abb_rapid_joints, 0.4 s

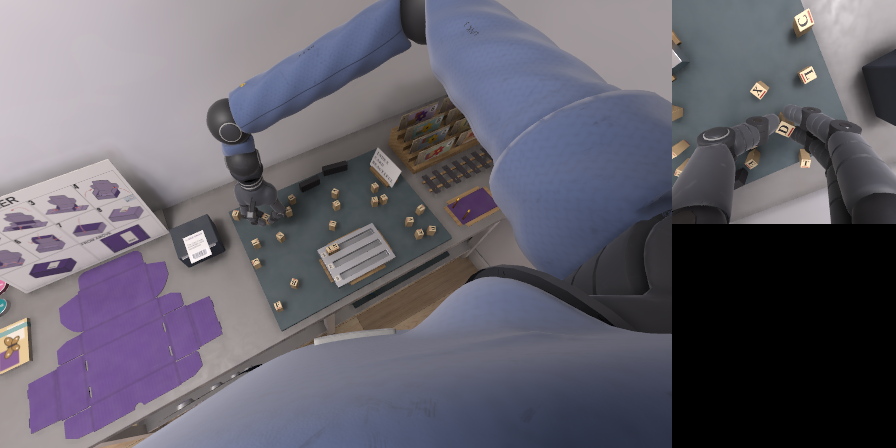R joints 83 17 -113 103 -67 -13 108, 635 23 95, 1 0 -100, 39 92 0, 8, tips 0 -17 176, 15 8 177, -15 18 179. Torso joints 899. Head -19 60. Camera 121 -25 897, 46 -16 -87, -32 -95 0
MoveAbsJ [83.3,17.1,-113.3,103.5,-66.7,-12.6,107.9], vmax, fine, tool0;
g_MoveTo 7.7;
Set_thumb [0.0,-17.1,176.2];
Set_index [15.2,7.9,176.9];
Set_middle [-15.2,18.2,178.8];
Set_torso [898.7];
Set_head [-19.0,60.5];

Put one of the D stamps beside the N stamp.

MoveAbsJ [87.2,21.2,-119.0,110.9,-62.7,-12.9,71.7], vmax, fine, tool0;
g_MoveTo 0.0;
Set_thumb [0.0,-13.2,175.0];
Set_index [15.2,7.7,177.1];
Set_middle [-15.2,11.5,176.8];
Set_torso [899.8];
Set_head [-19.0,60.3];
